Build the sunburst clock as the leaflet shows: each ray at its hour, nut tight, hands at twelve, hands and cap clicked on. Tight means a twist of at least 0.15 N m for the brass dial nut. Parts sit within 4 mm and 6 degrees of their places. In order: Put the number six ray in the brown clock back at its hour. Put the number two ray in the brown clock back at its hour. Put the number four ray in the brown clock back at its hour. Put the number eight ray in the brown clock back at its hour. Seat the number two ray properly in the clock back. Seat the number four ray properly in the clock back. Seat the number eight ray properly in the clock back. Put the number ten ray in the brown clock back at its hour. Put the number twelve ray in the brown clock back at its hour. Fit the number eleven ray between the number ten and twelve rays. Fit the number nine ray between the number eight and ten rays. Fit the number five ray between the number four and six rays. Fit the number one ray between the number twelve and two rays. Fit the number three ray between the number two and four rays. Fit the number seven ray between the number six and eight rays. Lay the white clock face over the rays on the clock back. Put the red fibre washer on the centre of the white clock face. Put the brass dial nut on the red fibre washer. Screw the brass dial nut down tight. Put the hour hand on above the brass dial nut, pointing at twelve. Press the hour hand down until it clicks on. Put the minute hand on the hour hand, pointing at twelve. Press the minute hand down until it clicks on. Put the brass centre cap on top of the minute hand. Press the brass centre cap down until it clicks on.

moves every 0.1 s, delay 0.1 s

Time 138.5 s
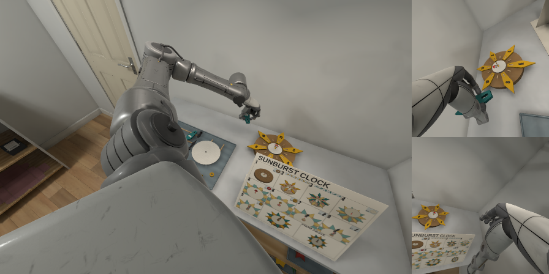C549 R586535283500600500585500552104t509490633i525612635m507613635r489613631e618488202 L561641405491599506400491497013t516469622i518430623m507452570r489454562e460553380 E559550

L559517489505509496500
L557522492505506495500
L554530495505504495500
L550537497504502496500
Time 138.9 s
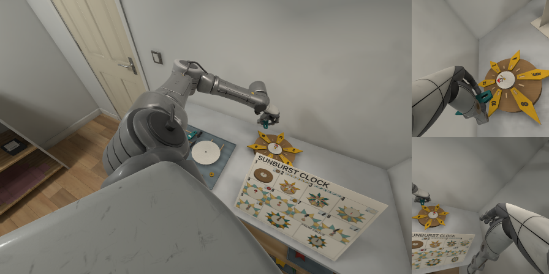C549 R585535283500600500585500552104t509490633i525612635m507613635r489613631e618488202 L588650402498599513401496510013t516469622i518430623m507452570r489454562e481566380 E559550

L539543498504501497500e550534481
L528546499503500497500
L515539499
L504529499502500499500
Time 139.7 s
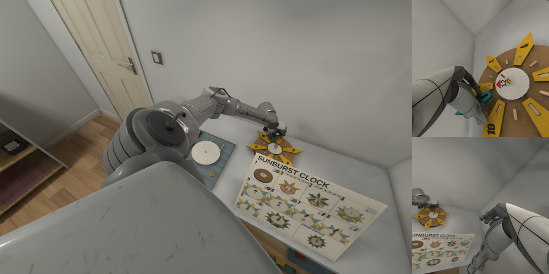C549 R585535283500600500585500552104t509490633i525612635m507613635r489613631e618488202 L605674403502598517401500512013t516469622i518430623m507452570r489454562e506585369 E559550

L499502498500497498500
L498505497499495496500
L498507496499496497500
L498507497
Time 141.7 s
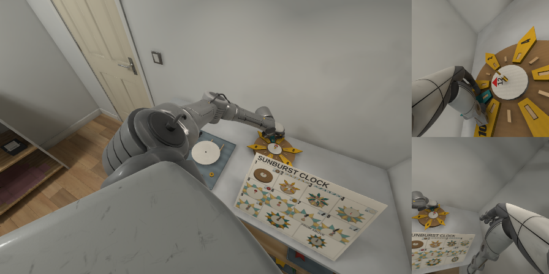C549 R585535284500600500585500552104t509490633i525612635m507613635r489613631e618488202 L605680403504599517400503506015t516471621i518427623m507453572r489455564e506590367 E559550

Lt498513501i499490501m500500506r500501505
Lt498513501i499492501m500500504r500501504
Lt498513501i499492501
Li499492502m500500501
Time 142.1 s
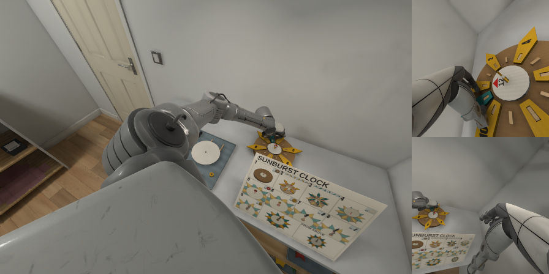C549 R585535284500600500585500552104t509490633i525612635m507613635r489613631e617488202 L605679403505599516400504506021t516475621i517423622m507453579r489457570e505590367 E559550

Lt498512502m500500501
L497499498t498511502i499494503
L496496498
L495488498i499496502
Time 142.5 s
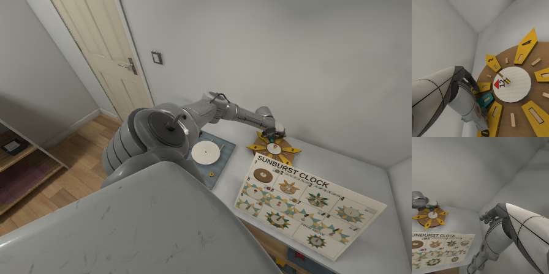C549 R585535284500600500585500552104t509490633i525612635m507613635r489613631e617488202 L605679402505599516400504506029t515480623i516418624m507453580r489457571e505590367 E559550

L493479499500497500500t500504500i500499501
L478474500499489500500t501495499i501504499
L460474500498481500500t502492499i501505499
L449481502498475500500t501493499
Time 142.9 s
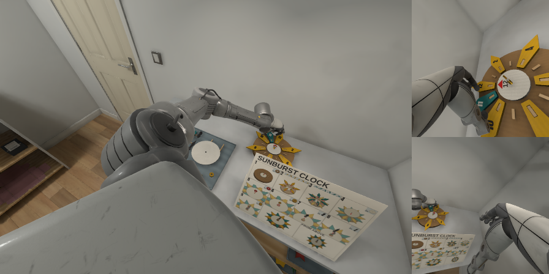C549 R585535283500600500585500552104t509490633i525612635m507613635r489613631e617488202 L598671403502599516400503495032t514484623i517418624m507453580r489457571e496588370 E559550

L444490503498471500500
L444497504498469499500
L445499504498469499500t500499500
L446500504498470500500
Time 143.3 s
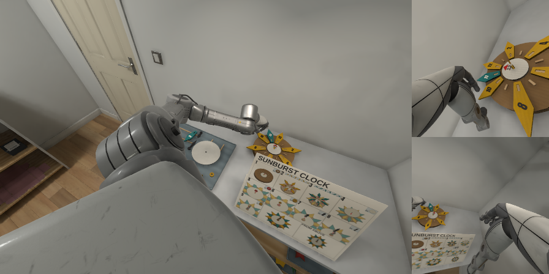C549 R585535283500600500585500553104t509490633i525612635m507613635r489613631e618488202 L575667404497599512412504453026t515479622i517420624m507453580r489457571e472594369 E559550

L447500503498470500500e467508490
L448500503499470499500e470507490
L449500503499469499500e474507489
L450501503499469499500
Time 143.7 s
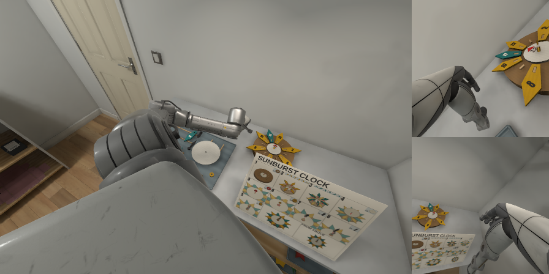C549 R585535284500600500585500552104t509490633i525612635m507613635r489613631e618488202 L552667406495600508441503419026t515478622i517420624m507453580r489457571e455598365 E559550

L450501503499470500500
L449501503499470500500
L449501503499469499500
L448502503500469499500e482506488
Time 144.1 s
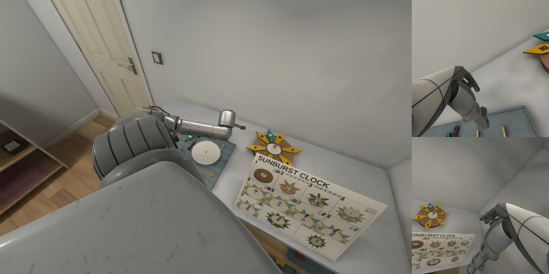C549 R586535284500600500585500552104t509490633i525612635m507613635r489613631e618488202 L530668408495600503483502401026t515478622i517420624m507453580r489457571e444601359 E559550

L447503503500470499500e483504489
L446504503500470499500e483505487
L444504503500469499500e484506486
L443506502500469499500e484507485
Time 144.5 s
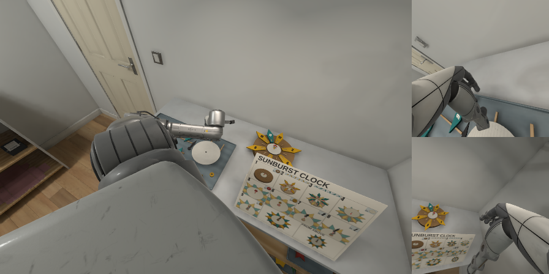C549 R586535284500600500585500552104t509490633i525612635m507613635r489613631e618488202 L507669410498600501528501404026t515478622i517420624m507453580r489457571e435602353 E559550

L443509502500470499500e485508484
L446513503500471499500e489509484
L451516502501474500500e493509486
L466517501501482501500
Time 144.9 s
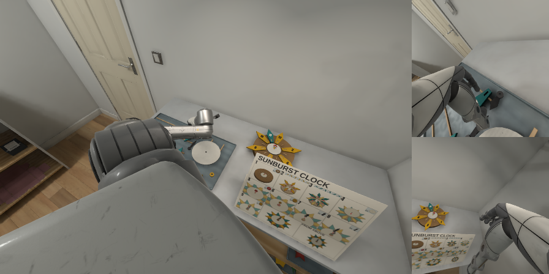C549 R586535284500600500585500552104t509490633i525612635m507613635r489613631e619488202 L484674411501600500567500425026t515478622i517420624m507453580r489457571e427605346 E559550

L482516500500491500500
L492510499
L497503498501499501500
hold
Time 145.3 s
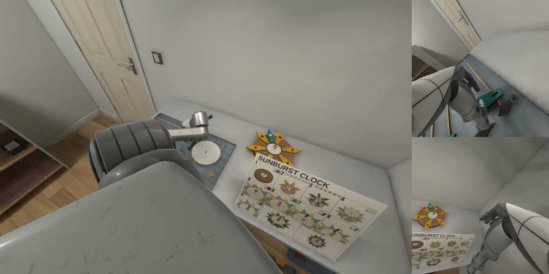C549 R586535284500600500585500552104t509490633i525612635m507613635r489613631e619488202 L476680412501600501575500434026t515478622i517420624m507453580r489457571e426608342 E559550

hold
L501505499499500500500
L501512500
L501512501
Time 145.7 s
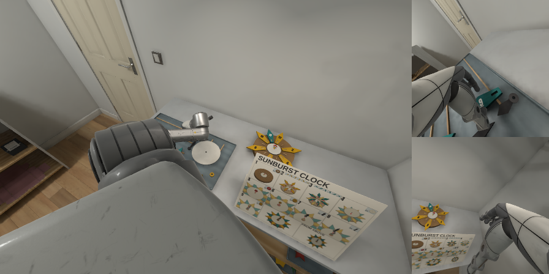C549 R586535284500600500585500552104t509490633i525612635m507613635r489613631e619488202 L477682412500600500575500434026t515478622i517420624m507453580r489457571e427609342 E559550

L500508501500500500500
L500504499
hold
hold
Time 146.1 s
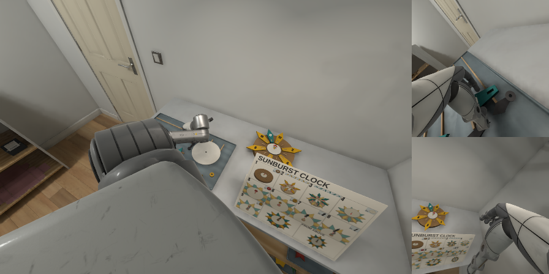C549 R586535284500600500585500552104t509490633i525612635m507613635r489613631e618488202 L477685412500600500575500434026t515478622i517420624m507453580r489457571e429610342 E559550

hold
Lt500499500i500503499
Lt501496500i501506499
hold
Lt501496500i501505500
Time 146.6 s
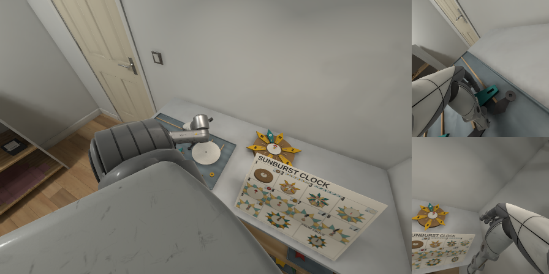C549 R586535284500600500585500552104t509490633i525612635m507613635r489613631e618488202 L477685412500600500575500434023t515477622i517423623m507453580r489457571e429611342 E559550

Lt501496500i500504500
Lt500499500i500501500
Lt500497499i500503499m500500498r500500498
Lm500500496r500500497
L500497499t500495499i500505499r500500497
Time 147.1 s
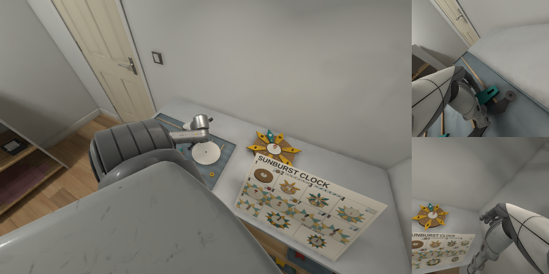C549 R586535284500600500585500552104t509490633i525612635m507613635r489613631e618488202 L477685412500600500575500434019t516474622i518426623m507453580r489457570e429611342 E559550

L500488499m500500497r500500497
L504478498500502500500m500500497r500500497
L520470496499508500500t500495499i501505498m500500497r500500497e500489511
L537467494499514500500t500495499m500500497r500499497e508489517
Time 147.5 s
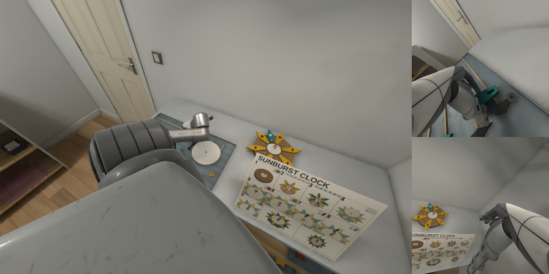C549 R586535284500600500585500552104t509490633i525612635m507613635r489613631e618488202 L478681412500600500575500434018t516474622i517427624m507453575r489457566e428609342 E559550

L551473492499518501500t500495499m500500497e518494518
L560482491499522502500t500495499m500500497r500499498e526499518
L563488491499524501500e529500518
L563491490499526501500
